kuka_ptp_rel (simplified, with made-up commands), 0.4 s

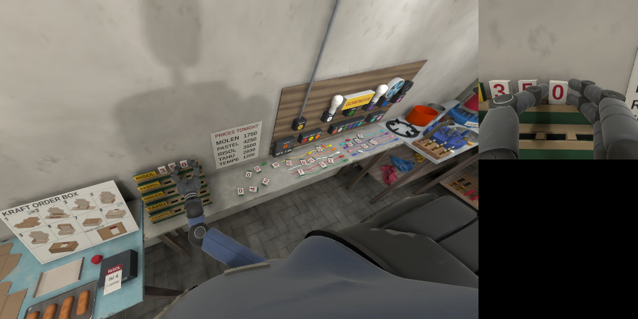R joints -3 3 -44 111 44 -9 81, 723 52 234, 100 1 6, 2 -100 -4, 33, tips 0 -28 176, 15 27 178, -15 27 178. Torso joints 852. Base. Head -21 49. Camera 126 -31 885, 62 -23 -75, -36 -93 0

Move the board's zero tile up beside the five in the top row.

PTP_REL {A1 -0.57, A2 0.12, A3 -0.20, A4 0.53, A5 0.15, A6 0.23, A7 -0.30}
GRIP(32.5)
